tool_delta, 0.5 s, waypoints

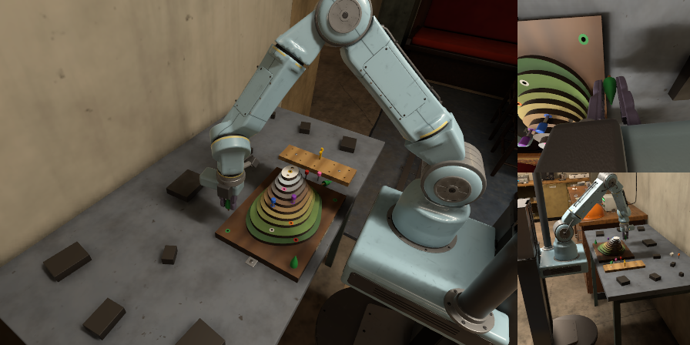R -42 583 566, 1 100 0, -93 1 38, 17. Base. Camera 1445, 3 64 77, 100 -5 0

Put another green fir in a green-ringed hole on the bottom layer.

R551477508500500489483 B500500500
